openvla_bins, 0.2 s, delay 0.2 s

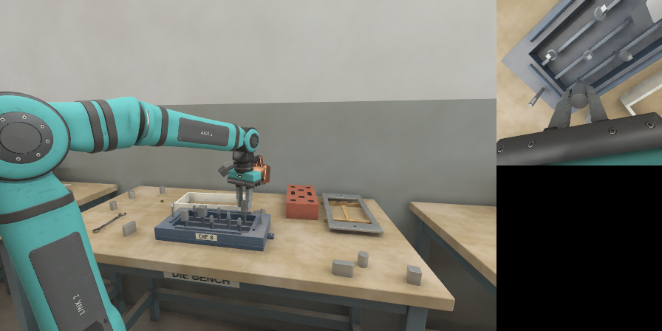R -14 134 842, 1 97 22, -80 -13 58, 26. Camera 408, -1 -98 -21

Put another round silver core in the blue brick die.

128 129 128 128 127 129 0
